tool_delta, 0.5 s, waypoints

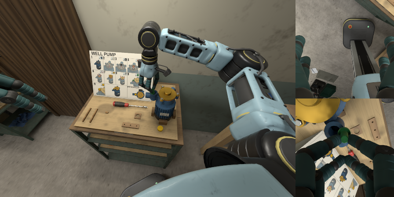R 6 344 371, 0 100 -1, -56 -1 -83, 6, tips 19 -11 131, 19 11 131, -19 5 130, -19 -5 130. L -305 186 123, 0 100 0, 91 0 41, 112, tips 19 66 131, 19 -66 131, -19 -66 131, -19 66 131. Base. Head -24 49. Camera 1391, 0 75 66, 100 0 0

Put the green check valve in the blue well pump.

R498481502500500495494t500505498i500490496m500494497r500507497 L500500500 B500500500
